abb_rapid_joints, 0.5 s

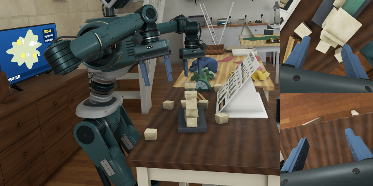R joints 101 89 -76 138 -87 108 -42, 304 -364 289, 19 -19 -96, -98 -1 -19, 66. L joints 95 48 -92 126 93 -90 17, 357 158 199, 0 0 -100, -87 -49 0, 56. Torso joints 415. Base. Camera 522 -1350 522, -27 93 -26, 96 26 -7
T_ROB_R: MoveAbsJ [101.3,89.0,-76.3,138.0,-86.6,107.6,-42.4], vmax, fine, tool0;
T_ROB_R: g_MoveTo 65.6;
T_ROB_L: MoveAbsJ [94.8,48.0,-91.8,125.6,93.5,-89.7,16.7], vmax, fine, tool0;
T_ROB_L: g_MoveTo 56.3;
Set_torso [414.7];
Set_base [0.0,0.0,0.0];

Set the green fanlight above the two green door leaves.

T_ROB_L: MoveAbsJ [93.6,72.5,-90.4,127.2,92.6,-92.1,8.5], vmax, fine, tool0;
